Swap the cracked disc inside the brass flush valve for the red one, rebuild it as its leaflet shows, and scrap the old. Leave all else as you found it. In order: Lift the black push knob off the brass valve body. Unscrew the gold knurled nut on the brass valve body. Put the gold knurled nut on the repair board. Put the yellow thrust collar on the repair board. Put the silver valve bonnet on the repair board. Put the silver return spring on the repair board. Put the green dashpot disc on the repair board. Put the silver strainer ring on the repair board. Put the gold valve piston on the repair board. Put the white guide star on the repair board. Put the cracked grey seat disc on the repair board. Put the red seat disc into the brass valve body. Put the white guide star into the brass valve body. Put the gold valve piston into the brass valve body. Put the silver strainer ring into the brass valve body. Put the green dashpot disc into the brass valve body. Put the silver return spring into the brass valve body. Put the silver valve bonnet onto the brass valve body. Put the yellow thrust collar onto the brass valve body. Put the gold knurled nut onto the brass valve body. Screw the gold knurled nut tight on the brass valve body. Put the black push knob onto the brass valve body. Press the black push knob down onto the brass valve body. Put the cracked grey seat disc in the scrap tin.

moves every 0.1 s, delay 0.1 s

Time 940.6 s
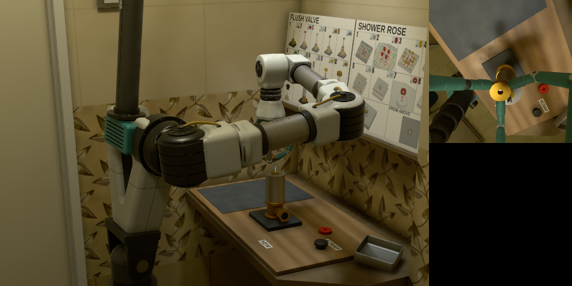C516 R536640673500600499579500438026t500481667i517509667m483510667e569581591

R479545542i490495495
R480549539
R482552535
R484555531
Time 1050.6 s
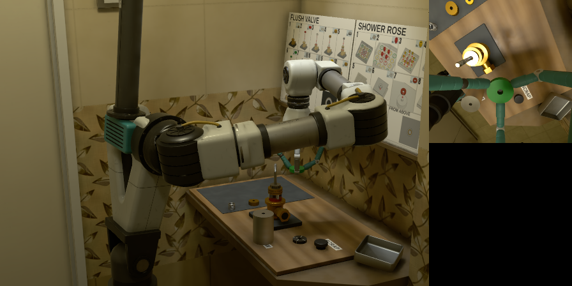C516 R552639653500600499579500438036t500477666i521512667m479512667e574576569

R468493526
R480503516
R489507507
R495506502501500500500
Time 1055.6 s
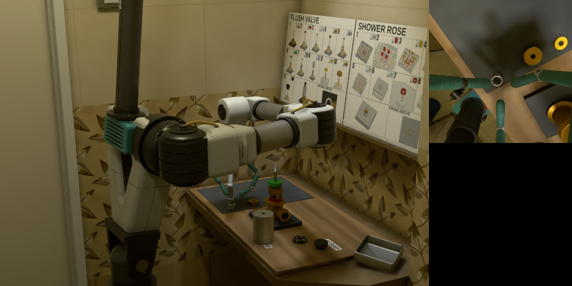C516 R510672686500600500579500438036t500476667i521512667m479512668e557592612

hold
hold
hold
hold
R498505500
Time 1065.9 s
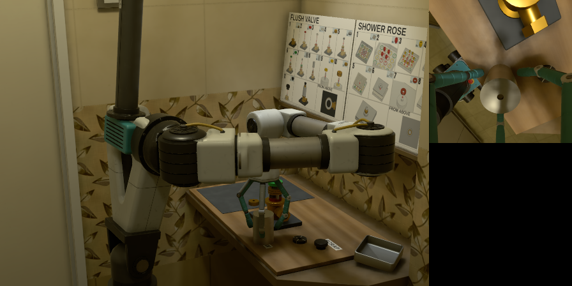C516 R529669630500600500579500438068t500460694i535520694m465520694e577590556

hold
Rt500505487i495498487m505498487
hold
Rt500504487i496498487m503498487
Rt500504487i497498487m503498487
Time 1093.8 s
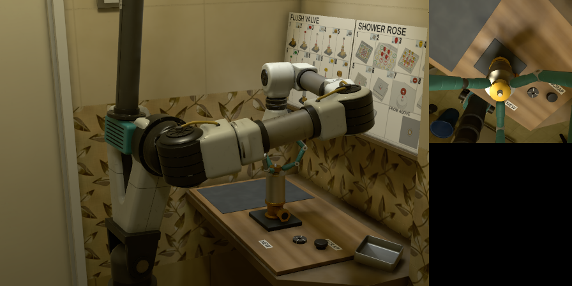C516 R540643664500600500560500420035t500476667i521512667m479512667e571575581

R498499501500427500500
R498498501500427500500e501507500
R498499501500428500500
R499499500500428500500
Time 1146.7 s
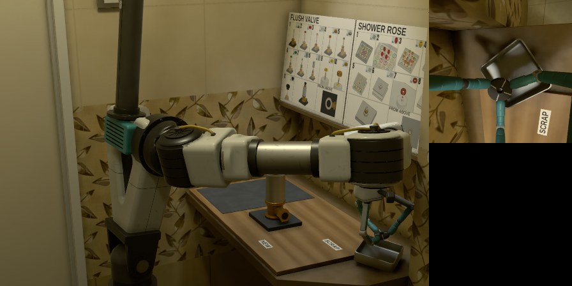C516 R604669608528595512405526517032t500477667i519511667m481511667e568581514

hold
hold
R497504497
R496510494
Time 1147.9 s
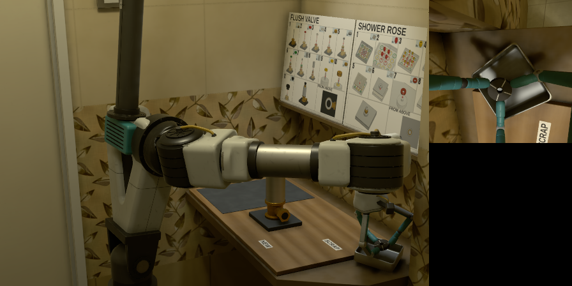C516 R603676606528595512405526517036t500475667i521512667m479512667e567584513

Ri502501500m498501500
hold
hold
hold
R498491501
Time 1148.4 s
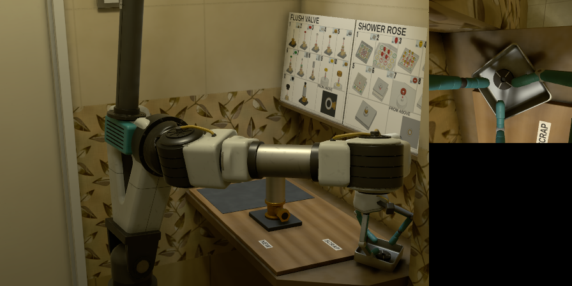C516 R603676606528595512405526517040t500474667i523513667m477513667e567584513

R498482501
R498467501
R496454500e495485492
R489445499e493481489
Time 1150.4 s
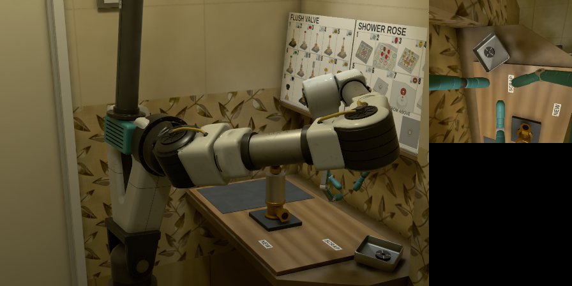C516 R578638604528595512405526516040t500474667i523513667m477513667e562570507

hold
hold
hold
hold
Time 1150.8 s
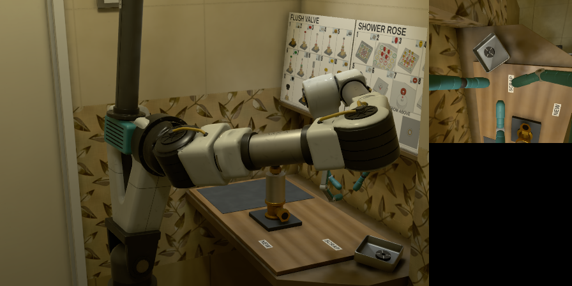C516 R578638604528595512405526516040t500474667i523513667m477513667e562570507

hold
hold
hold
hold
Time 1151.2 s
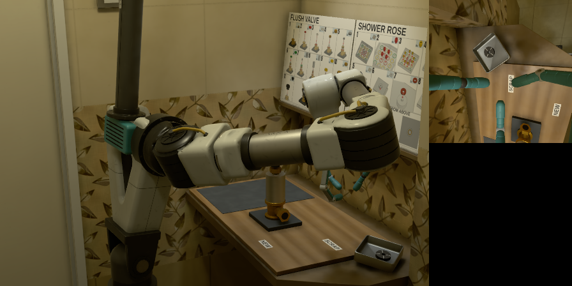C516 R578638604528595512405526516040t500474667i523513667m477513667e562570507

done
